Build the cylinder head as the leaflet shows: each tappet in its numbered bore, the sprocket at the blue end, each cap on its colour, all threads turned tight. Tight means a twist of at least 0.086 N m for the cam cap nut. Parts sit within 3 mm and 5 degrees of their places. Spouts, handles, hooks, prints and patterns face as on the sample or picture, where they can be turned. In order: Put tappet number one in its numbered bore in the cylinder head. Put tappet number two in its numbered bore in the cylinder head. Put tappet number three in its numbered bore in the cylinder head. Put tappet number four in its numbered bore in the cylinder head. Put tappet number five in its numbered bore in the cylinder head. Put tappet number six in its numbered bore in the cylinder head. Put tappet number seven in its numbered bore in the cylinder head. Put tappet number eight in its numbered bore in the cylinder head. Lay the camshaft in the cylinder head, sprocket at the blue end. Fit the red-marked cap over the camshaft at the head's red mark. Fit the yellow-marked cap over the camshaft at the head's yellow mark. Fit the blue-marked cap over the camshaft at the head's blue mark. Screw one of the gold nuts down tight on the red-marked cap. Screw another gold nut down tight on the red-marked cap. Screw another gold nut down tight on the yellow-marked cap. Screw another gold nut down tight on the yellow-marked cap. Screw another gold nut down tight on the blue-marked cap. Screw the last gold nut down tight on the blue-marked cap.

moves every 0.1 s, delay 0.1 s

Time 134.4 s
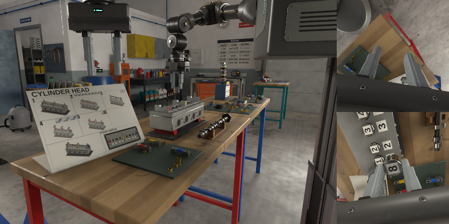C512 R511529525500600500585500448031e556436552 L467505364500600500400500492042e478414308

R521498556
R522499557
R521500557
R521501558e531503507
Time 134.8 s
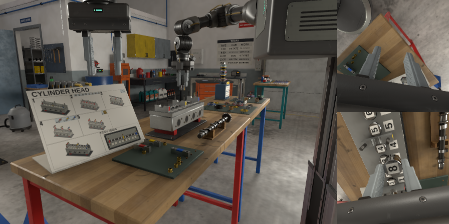C512 R519528546500600500585500447031e573438559 L467505364500600500400500492042e478414308

R521505557e524507505
R520508556
R520515554
R519521553
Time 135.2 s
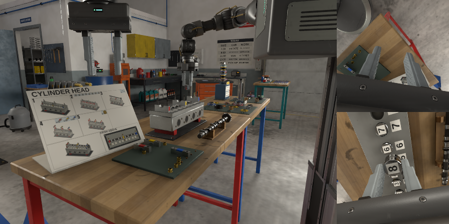C512 R527530568500600499585500447031e583441561 L467505364500600500400500492042e478414308

R517531546501499500500
R514538536
R508538522
R503531511e493519499
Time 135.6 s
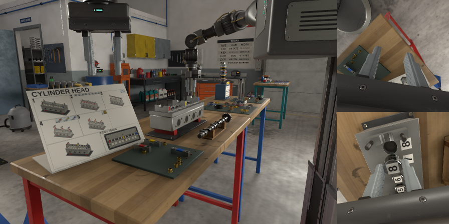C512 R534542584500600500585500448031e584446561 L467505364500600500400500492042e478414308

R500518503
R500507500
hold
hold
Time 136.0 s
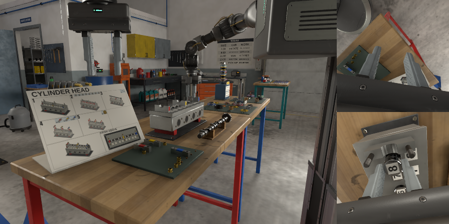C512 R534549586500600500586500448031e582451561 L467505364500600500400500492042e478414308

hold
hold
R500501500500501500500
R501503501
R501504501
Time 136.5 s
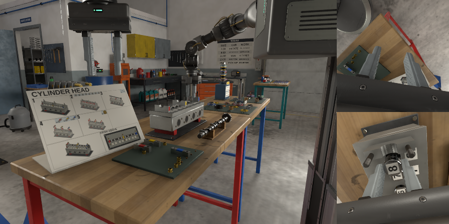C512 R534549586500600500585500448031e582451561 L467505364500600500400500492042e478414308

R501505500
R500506500
R500506500
R500506500
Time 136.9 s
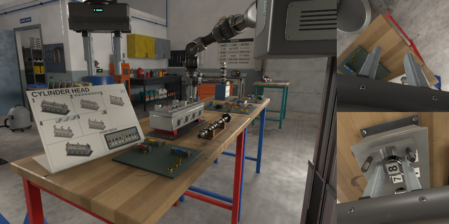C512 R534552586500600500585500447031e582452561 L467505364500600500400500492042e478414308

R500505499
R500506499
R500506500
R500506500
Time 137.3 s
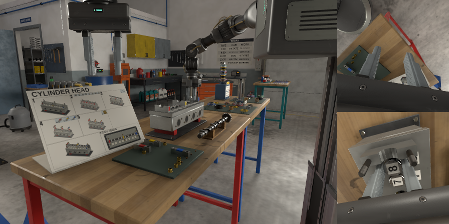C512 R534554586500600500585500447031e581453561 L467505364500600500400500492042e478414308

R500505500
R500505499
R500505499
hold
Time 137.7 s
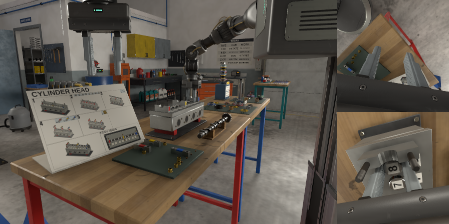C512 R534556586500600500585500447031e580454561 L467505364500600500400500492042e478414308

R499502500
hold
hold
R500500500
hold
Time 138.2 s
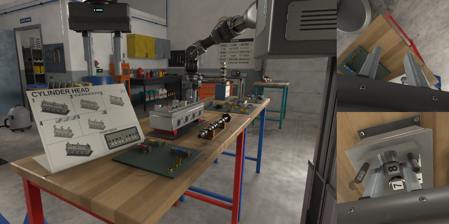C512 R534556586500600500585500447031e580454561 L467505364500600500400500492042e478414308

hold
hold
R500500500500500500513 L500500500500500500516
L500500500
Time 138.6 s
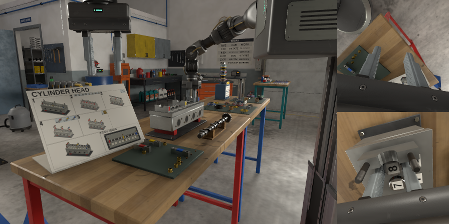C512 R534556586500600500585500447031e580454561 L467505364500600500400500492042e478414308

hold
hold
hold
R500495499 L501496501
R499489499 L501492503501500501500
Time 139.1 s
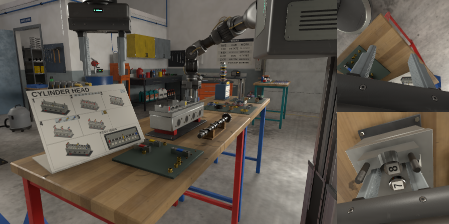C512 R534556586500600500585500447044e580454561 L467505364500600500400500492058e478414308

R498483496500498500500 L502490508501501502500
R497481492500497500500 L504492514502501502500
R495479485500495501500 L509497529503502503500
R493479480500494501500 L513504544504503504500
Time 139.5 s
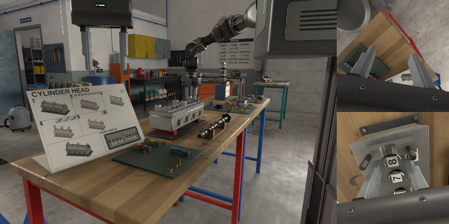C512 R534551585500600500586500449044e582452561 L467502367498600501400498493058e478412309

R490479474501492502500 L517511556505504505500e485501546
R488480470501492502500 L517516559506504506500e485504551
R487482465500492502500 L517520559506503506500e486508555
R486483462500492501500 L517522557507503506500
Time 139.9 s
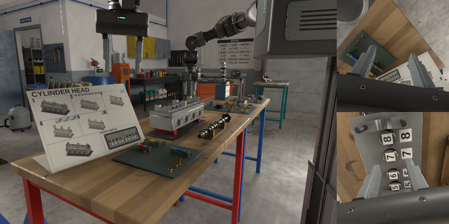C512 R530543576497600502590503457044e586449562 L473506386492599508400492497058e474412325

R485485462500491501500 L517523556507503506500
R486486461500491501500 L517523555507504506500
R485487461500491502500 L517524557506504506500
R486488461500492502500e488492498 L517524557506504506500e500522559
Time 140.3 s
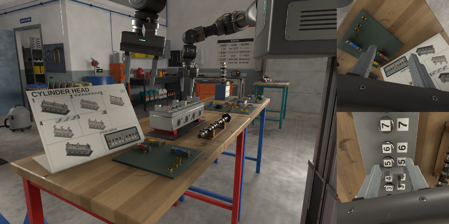C512 R525537562495600502595505468044e584446561 L480514407485597516401484500058e470418347

R486489462500492502500 L517525557506503506500e504521558
R485490460500491502500 L516526556507503506500e507524555
R486493461500491501500 L516526554507503505500e510527552
R486496461500492501500 L516526553507504505500
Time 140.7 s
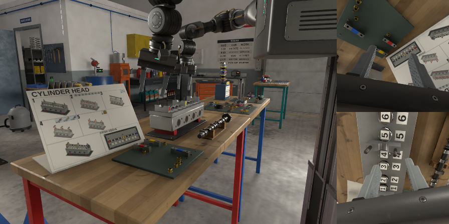C512 R519533547492600502597508479044e579444561 L486524429478595524403477503058e471427370

R488499466500493501500 L516528554507504506500
R490502474500494502500 L515530554507504506500
R493504482 L515532551506503506500
R496506488499497501500 L513532546506503505500
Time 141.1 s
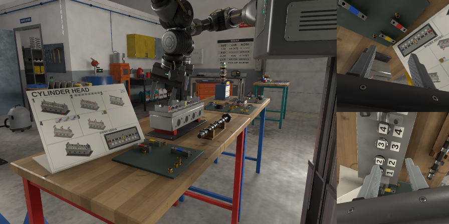C512 R514532534491600502599509488044e571443559 L492534450474590534405470506058e476439388

R498507492499497500500 L510529533505503504500e511540518
R499508495 L505524520504502503500e505536507
R499505497 L501515508
R499502498
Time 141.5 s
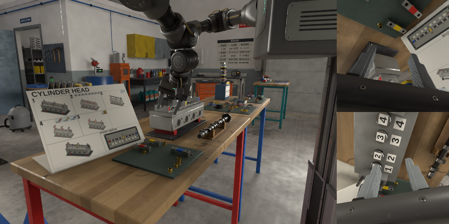C512 R513535531490599500599510492044e569444558 L497545464470587540407465507058e481453397

hold
L500500499
hold
hold
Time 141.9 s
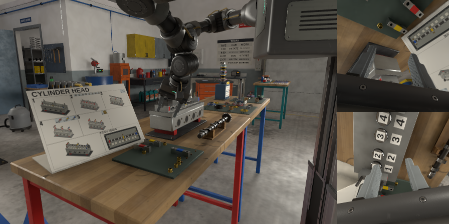C512 R513535530490600500599510492044e568444558 L497547465470586541407464507058e482455397

hold
hold
L500500499
hold
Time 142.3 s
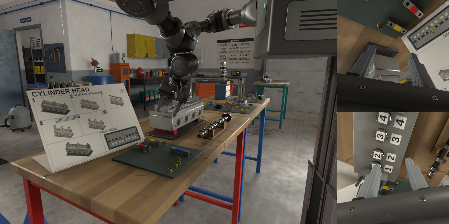C512 R513535530490600500599510492044e569444558 L497547464470586541407464507058e481455397

hold
B500500498
B500500488
B500500473
R502500501 L501500501 B500500456
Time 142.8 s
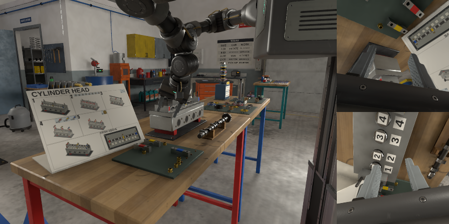C512 R514535531490600500599510491044e570444558 L497547465470586541407464508058e481455398

R503501502500500501500 L503500502500501501500 B500500443
R503501502 B500500432
R503500501 L502499501 B500500426
B500500424
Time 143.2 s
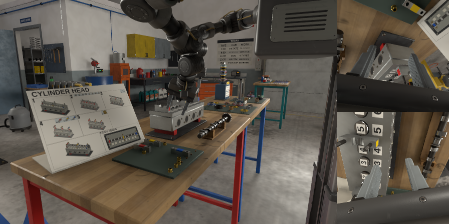C512 R535535542490599502597510476044e595445560 L508547479477586546410464522058e482455415

B500500426
L500500499 B500500432
B500500441
R499500500 B500500454
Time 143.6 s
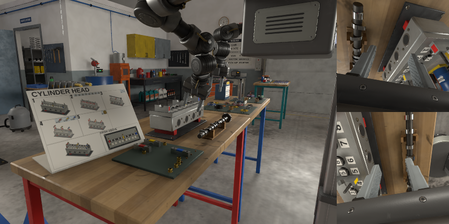C512 R566535551490599504589511457044e629445556 L527547495487586549416463541058e488455438

R498500500 L498500499 B500500469
B500500484
R496499498 L497500498
hold
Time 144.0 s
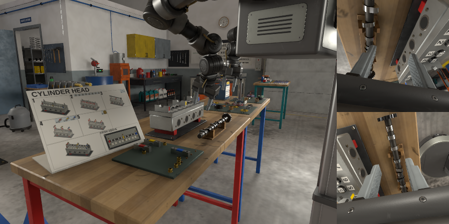C512 R582535553490599505585511448044e644445552 L537547502491586550421463549058e492455448

hold
hold
hold
R499511501500500500506 L505508502e501515499
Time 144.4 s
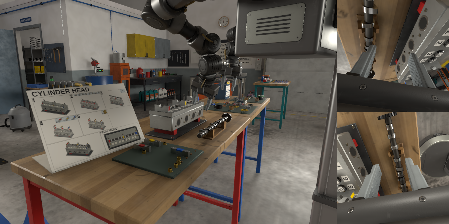C512 R580535553491599505585511448044e643445552 L536547501492586551421463549058e492455448

R495524502 L509518503e504528499
R492541504 L513530504e509540499
R490551506 L515536505e509547496
R493559506 L515541505e509552492
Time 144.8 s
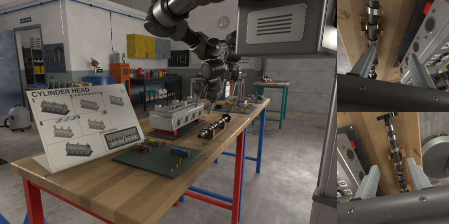C512 R579543553491599505585510448050e640448553 L539553502492586551421463549058e494464448

R495560504 L512543504e509550489
R497559502 L508541502e507545487
R498555500 L504537500e505537487
R499544499 L502529500501500499500
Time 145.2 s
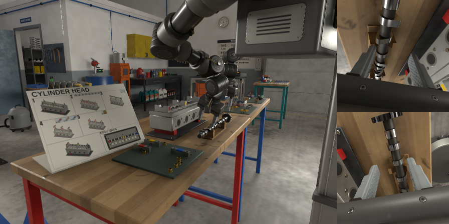C512 R577566555491600505585510448050e633460553 L544569504491586550421464549058e498483444

R500534499 L500523500e502520491
R500522500 L500516500e501516492
R500515500 L500512499e501514493
R500507500 Le501508496
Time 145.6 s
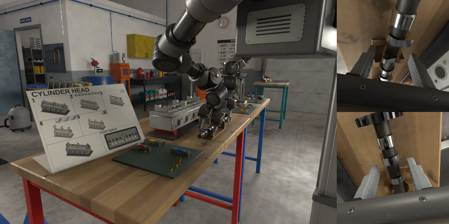C512 R577580555491599505585510448050e629469552 L544579504492586551420464549058e499492441

L500502500
hold
hold
hold
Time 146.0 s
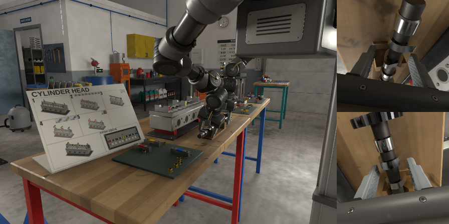C512 R577582555491599505585510448050e628470552 L545581504492586551421464549058e499494440

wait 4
R499500500500500500460 L500500499500500500460
R498500500500500500460 L500500499500500500460
R498500499500500500460 L499500499500500500460
R499500499500500500464 L499500500500500500460
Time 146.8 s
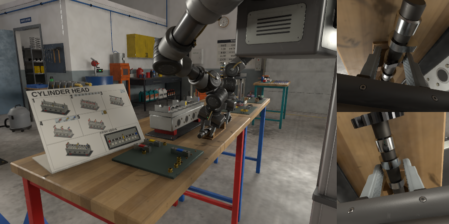C512 R576582555491599505585510448029e628470552 L545581504492586551420464549033e499494440

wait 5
R499499500 L500500499
R500498500 L500499499
R500495500 L500496499
R500490500 L500491498
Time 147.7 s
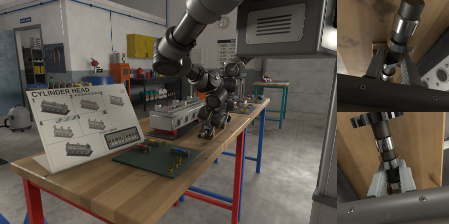C512 R576582555491599505585510448020e628470552 L544580504492586551420464549030e499493439

R499482500 L500484498
R499474500 L500477498
R499464500 L499467498
R497456501 L497459500
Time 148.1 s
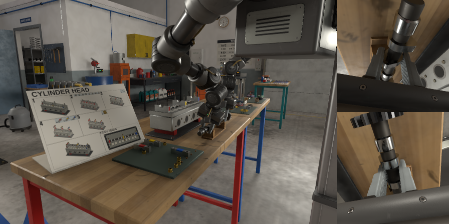C512 R576578555491600505585510448020e629468552 L544576504492586551420464548030e497492440

R490448506 L490451504
R483446510e496471503 L483449508
R474444515501500500500e487470503 L475446513
R469446518e479469503 L469449516
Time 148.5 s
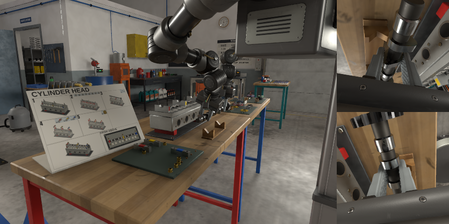C512 R573561557491599505585510448021e631459554 L541560506492586551420464548030e493482442

R463450521e472473501 L464453519
R460453524e467475499 L461457522
R457456526e461476497 L458459524
R457459526 L457462524
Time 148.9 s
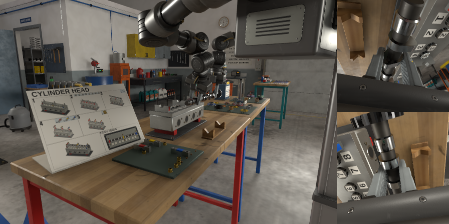C512 R560544565491600504585510448021e621449554 L528542514492586550420464549030e486470442

R455462526 L455464525
R455467525 L456469524
R458476524 L459477522
R466486519 L466487518
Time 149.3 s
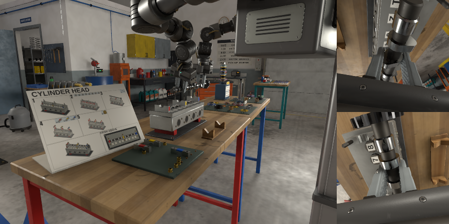C512 R543531575491600504585510449021e604442551 L511530524492586550421464549030e481460440

R476497514 L476498513
R486505509 L485506508
R493515505 L493516504
R497523502 L497524501
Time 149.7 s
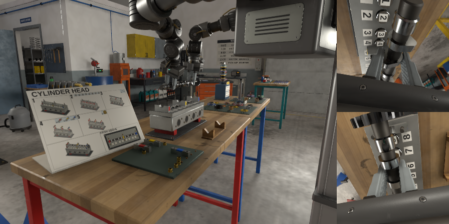C512 R532530582491600504585510449021e589444547 L500529530492586550420464549030e481458441

R499526500 L499527499
R500523499 L500524498
R501516499 L501519498
R501511498 L501513497
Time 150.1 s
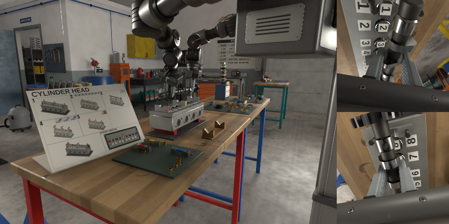C512 R531541583491600505585510448021e585451545 L499539531492586550421464549030e482464441

R501503498 L502506497
hold
hold
L501497497
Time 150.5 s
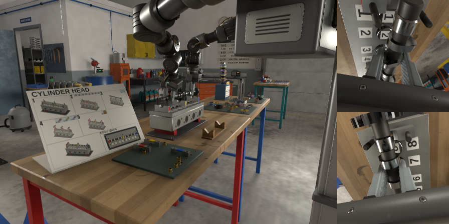C512 R531545583491599505585510448020e585454545 L499544531492586550420464549030e483467441

hold
R501496498 L501499497
R501498498 L501501497
R502501497 L501502496
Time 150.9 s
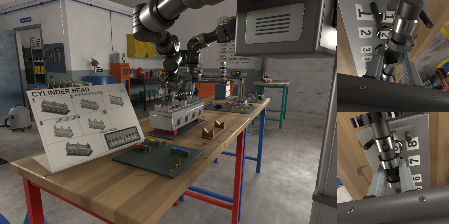C512 R531545583491599505585510449020e585454545 L499544531492586551420464549030e483467440

R501501497 L501503496
R501501498 L501503496
R501501498 L501503497
R501502498 L501503497
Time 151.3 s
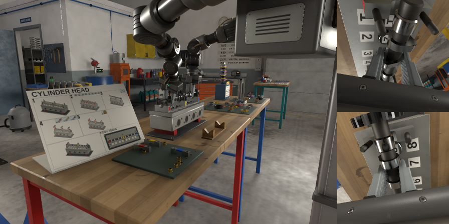C512 R531547583491599505585510449020e584455545 L500546531492586551420464548030e483469440

R501502498 L501503497
R501501499 L501503497
R501501499 L501502497
R501501499 L501502497
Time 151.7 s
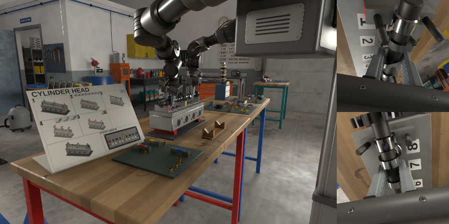C512 R531550583491599505585510449020e584457544 L499549531492586551420464549030e483470440

R501502498 L501503497
R501502499 L501503497
R501501499 L501502497
hold
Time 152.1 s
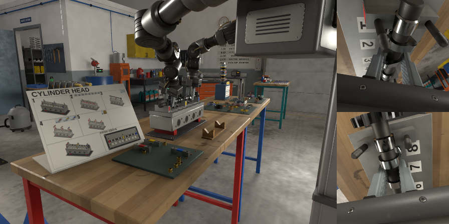C512 R532552582491599505585510448021e583459544 L499551531492586551421464549030e484471440

hold
R500496499500500500500 L500497498500500500500
hold
hold
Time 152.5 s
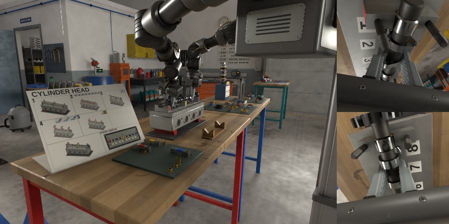C512 R532552582491599505585510448020e583459544 L499551531492586551421464549030e484471440

hold
R501495498
hold
hold
hold
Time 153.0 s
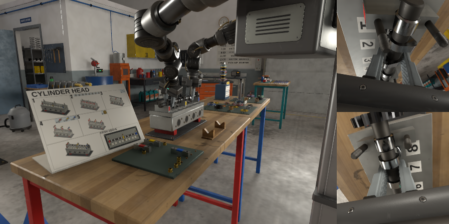C512 R532552582491599505585510448020e584459544 L499551531492586551421464549030e484471440

R500498498500500500523 L500499498500500500518
hold
hold
R501500499
hold
